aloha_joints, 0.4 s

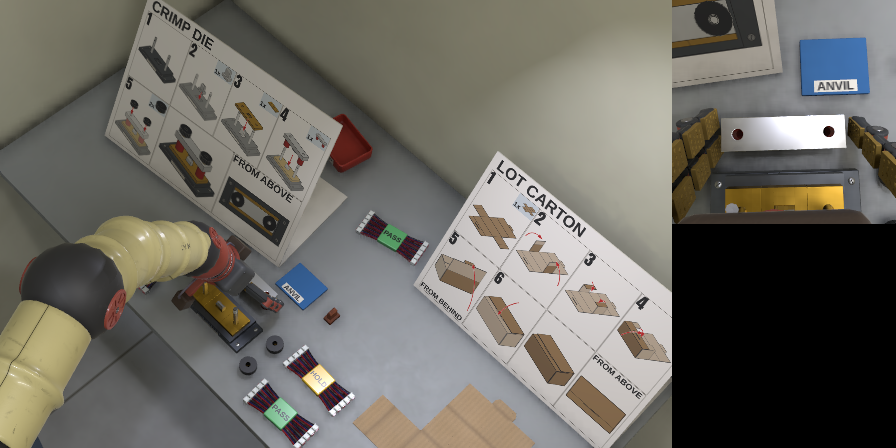R joints 6 13 66 67 -44 14 64, 673 -111 813, 37 -21 -91, -49 -87 0, 114. Torso joints 240. Base. Camera -167 -394 2489, 51 9 -86, 27 -96 6
[0.101, 0.228, 1.154, 1.177, -0.765, 0.242, 1.123, 0.87, 0.240, 0.000, 0.000, 0.000]

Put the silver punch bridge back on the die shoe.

[0.101, 0.231, 1.153, 1.177, -0.763, 0.242, 1.122, 0.68, 0.240, 0.000, 0.000, 0.000]
